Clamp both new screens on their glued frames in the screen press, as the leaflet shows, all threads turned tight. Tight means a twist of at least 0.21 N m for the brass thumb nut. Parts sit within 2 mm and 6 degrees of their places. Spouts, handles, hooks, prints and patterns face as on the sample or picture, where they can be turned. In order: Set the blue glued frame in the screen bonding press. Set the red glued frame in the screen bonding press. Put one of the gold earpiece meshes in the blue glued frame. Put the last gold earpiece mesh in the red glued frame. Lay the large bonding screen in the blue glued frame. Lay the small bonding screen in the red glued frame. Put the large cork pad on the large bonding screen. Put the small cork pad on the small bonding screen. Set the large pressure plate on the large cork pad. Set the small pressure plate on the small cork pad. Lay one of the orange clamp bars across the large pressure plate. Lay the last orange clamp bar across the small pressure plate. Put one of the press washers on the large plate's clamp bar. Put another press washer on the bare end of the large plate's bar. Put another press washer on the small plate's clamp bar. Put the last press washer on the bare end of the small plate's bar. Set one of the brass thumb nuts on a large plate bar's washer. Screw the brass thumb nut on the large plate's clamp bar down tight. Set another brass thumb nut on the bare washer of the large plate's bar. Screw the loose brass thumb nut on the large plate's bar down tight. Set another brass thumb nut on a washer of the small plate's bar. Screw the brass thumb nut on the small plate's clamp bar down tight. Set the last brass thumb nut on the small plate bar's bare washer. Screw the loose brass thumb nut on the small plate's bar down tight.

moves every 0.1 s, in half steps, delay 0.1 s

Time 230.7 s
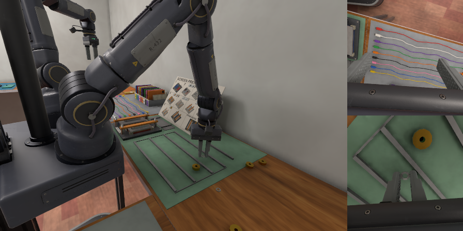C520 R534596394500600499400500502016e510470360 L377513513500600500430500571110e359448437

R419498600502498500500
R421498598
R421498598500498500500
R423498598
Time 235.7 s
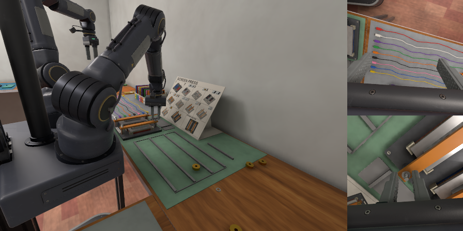C520 R480586464499600500400499498023e480476406 L377513513500600500430500571110e359448437

R541482400500502500500
R546498385
R548506383
R552508381
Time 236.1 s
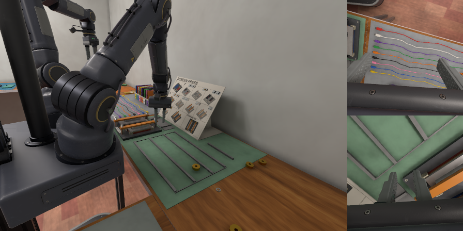C520 R488583443499600500400499499027e485466393 L377513513500600500430500571110e359448437

R556508381500502500500
R558508383
R558508385500502500500
R562508387
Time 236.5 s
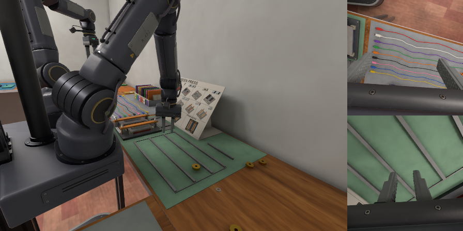C520 R500585418499600500400499500027e491461378 L377513513500600500430500571110e359448437

R562508391500502498500
R566508388
R567508392498502500500
R571508392
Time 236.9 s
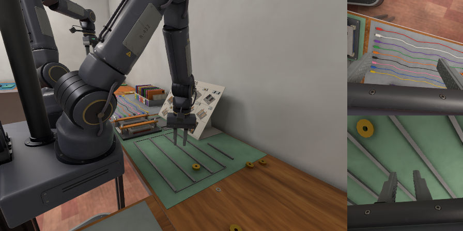C520 R513587395500600501400500501027e497459363 L377513513500600500430500571110e359448437

R573508398500502500500
R575508398
R577508398500502498500
R575510404
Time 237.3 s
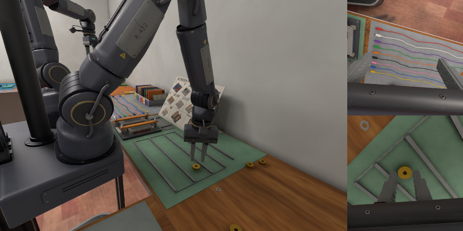C520 R529589373499600501400499502027e502461347 L377513513500600500430500571110e359448437

R570520412
R558530427
R536532454
R515528477
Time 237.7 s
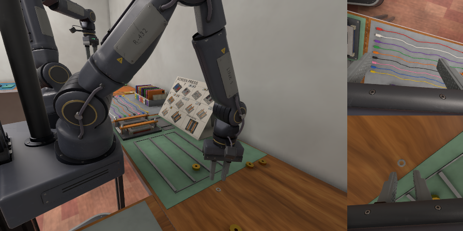C520 R543594356500600500400500503027e508466338 L377513513500600500430500571110e359448437

R504516494
hold
hold
hold
hold
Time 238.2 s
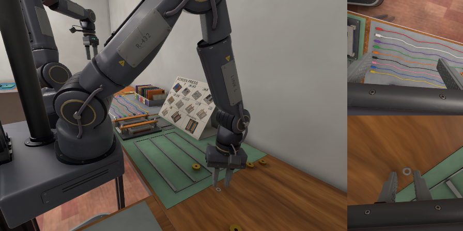C520 R544597354500600500400500503027e511469337 L377513513500600500430500571110e359448437

hold
R496498500
R496498502
hold
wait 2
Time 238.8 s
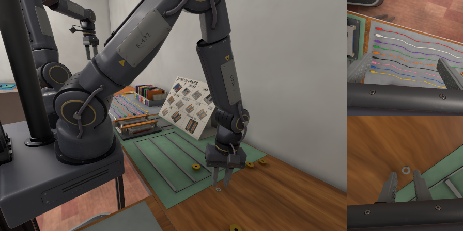C520 R543597355500600500400500503027e511469337 L377513513500600500430500571110e359448437

R498506498
R496514496500502500500
R496518496
R496520498
R498516498
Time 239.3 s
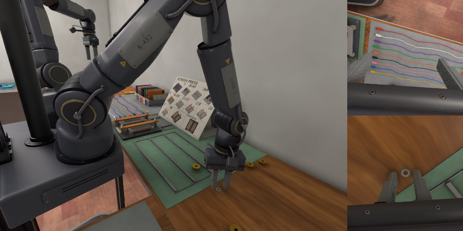C520 R543600354500600500400500504027e512471338 L377513513500600500430500571110e359448437

R498510498
R498504498
hold
R500502498500500500487
hold
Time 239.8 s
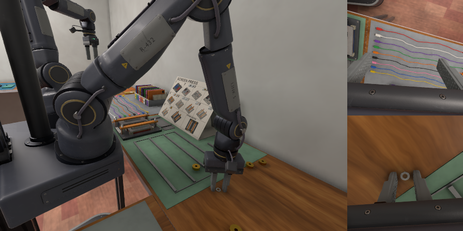C520 R543602354500600500400500504027e514472339 L377513513500600500430500571110e359448437

hold
hold
hold
hold
hold
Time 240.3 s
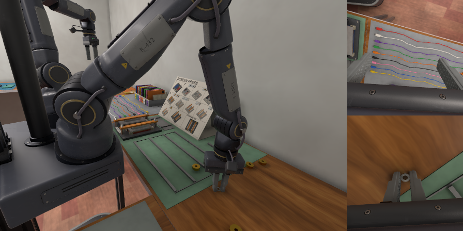C520 R543602354500600500400500504015e514472339 L377513513500600500430500571110e359448437

hold
R496488500
R492474504
R475458519500500500500
R452454537
R427466556
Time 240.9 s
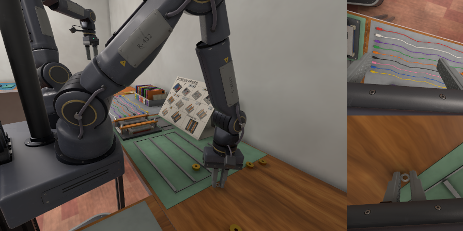C520 R541597356500600500400500504015e510468339 L377513513500600500430500571110e359448437

R412486571500502500500
R402496579500504500500
R402498577
R402500575500502502500
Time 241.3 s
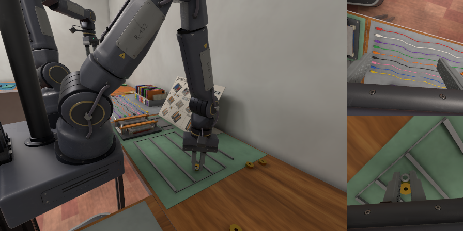C520 R524593370500600500400500505015e503462349 L377513513500600500430500571110e359448437

R404500575500504502500
R410500573
R410498571502504500500
R412498571
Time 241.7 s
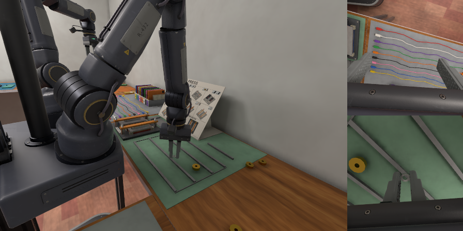C520 R504593387500600499400500507015e495459367 L377513513500600500430500571110e359448437

R411498569500502500500
R411500569500504500500
R412500571
R410496573502502502500
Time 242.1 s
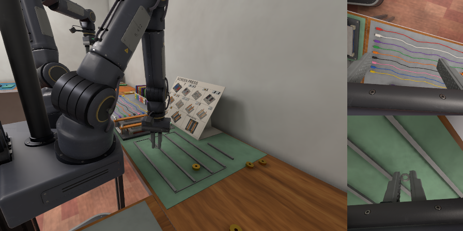C520 R485593402501600499401501510015e482458383 L377513513500600500430500571110e359448437

R410490571502502502500
R408480573502504502500
R408470573
R410458573500502500500
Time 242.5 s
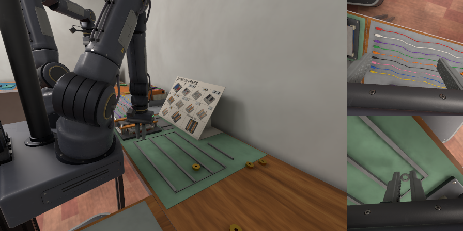C520 R466591418500600500401500512015e467458392 L377513513500600500430500571110e359448437

R413454569500502500500
R419458562
R429466554
R454484536
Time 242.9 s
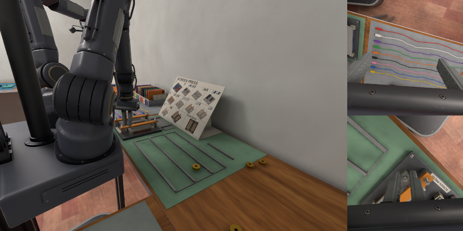C520 R447582434500600500401500514015e455457392 L377513513500600500430500571110e359448437

R473500519500502502500
R488504507
hold
hold
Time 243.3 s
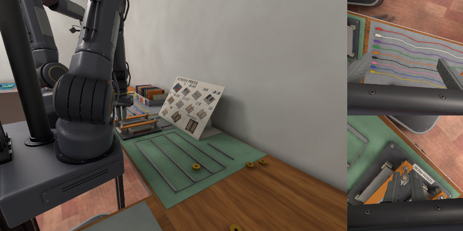C520 R440581439500600500401500515015e451458395 L377513513500600500430500571110e359448437

hold
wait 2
R502500496
hold
hold
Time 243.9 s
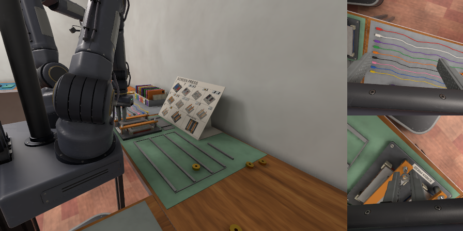C520 R440581439500600500401500515015e451458395 L377513513500600500430500571110e359448437

hold
R500510496
R500520494502498498500
R500522494
R500518496
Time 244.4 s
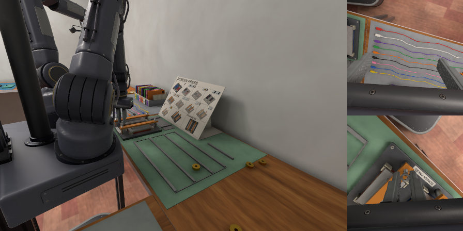C520 R440584439500600500401500514015e451459396 L377513513500600500430500571110e359448437

R500518498
R500516498
R500514498
R500512498
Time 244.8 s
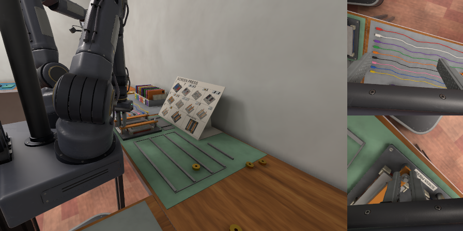C520 R440587439500600500401500514015e450461399 L377513513500600500430500571110e359448437

R502508496
hold
hold
R500500498500500500507
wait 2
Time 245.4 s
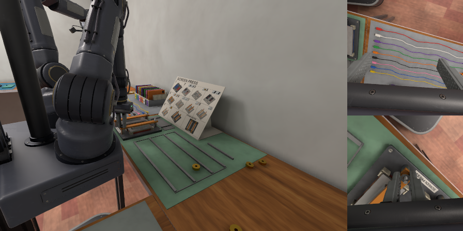C520 R440589439500600500401500514015e450462400 L377513513500600500430500571110e359448437

hold
hold
R500498498
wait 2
R502486496
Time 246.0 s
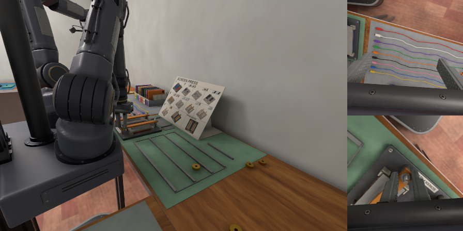C520 R440589439500600500401500514022e450463400 L377513513500600500430500571110e359448437

R508470496500500500521
R527458489500498500500
R551456483500496500500
R583470474500492500500
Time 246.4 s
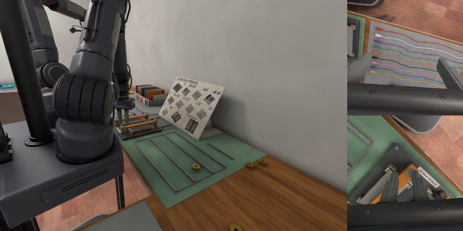C520 R444582437500600501401500513022e452459396 L377513513500600500430500571110e359448437

R606490466500486500500
R618502464500482500500
R618504464500482500500
R622506462500480500500
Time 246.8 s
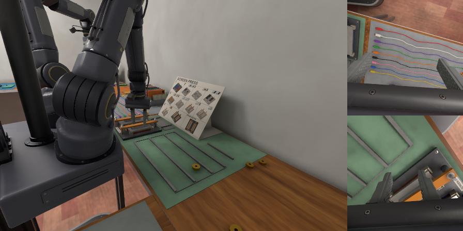C520 R466580431500600501400500502043e467456388 L377513513500600500430500571110e359448437

R620506464500478500500
R618506464500478498500
R622506464500476498500
R620506462500476500500
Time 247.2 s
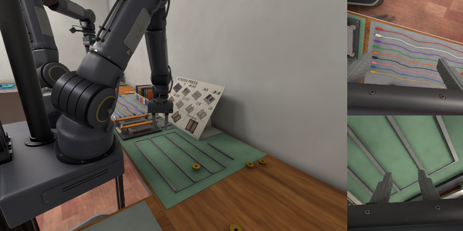C520 R492582423500600500401500487043e484458380 L377513513500600500430500571110e359448437

R622506464500476500500
R618506464500474498500
R622506464500472498500
R622506464500474498500
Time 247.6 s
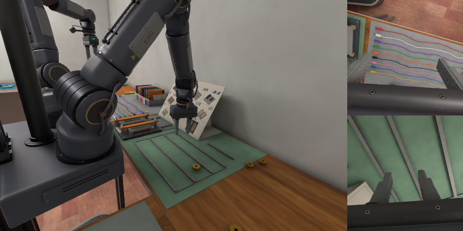C520 R518583415500600500405500468043e498462372 L377513513500600500430500571110e359448437

R620506464500474500500
R618506464500474500500
R618506464502476498500
R620506464502476498500
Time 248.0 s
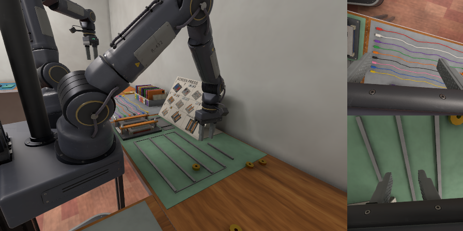C520 R543585408499600500413499451043e509470364 L377513513500600500430500571110e359448437

R620506464500476500500
R618506464500478500500
R620506464500480498500
R622506464500482498500
